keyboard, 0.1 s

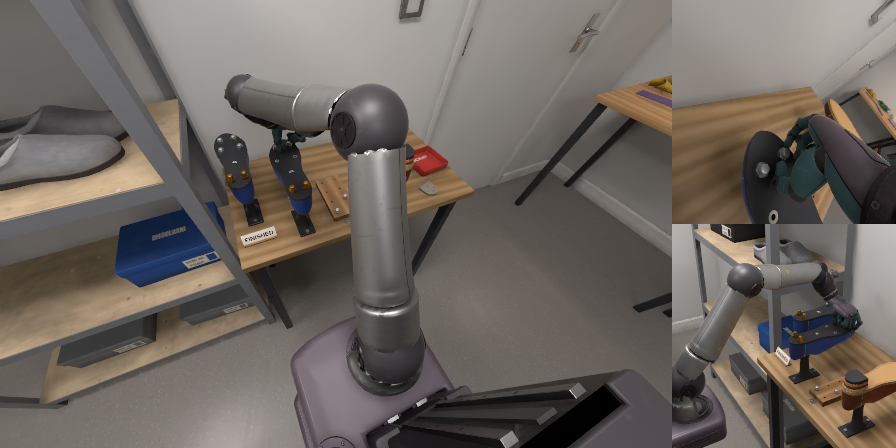R -138 459 643, 0 100 1, 59 -1 81, 12, tips 18 28 106, 18 66 108, 6 44 68, -9 40 60, -22 40 54. Base. Camera 627, 0 79 61, 100 0 0

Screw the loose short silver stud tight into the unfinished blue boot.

> q3 middle 0 0 1 ring 0 0 2 little 1 -1 1
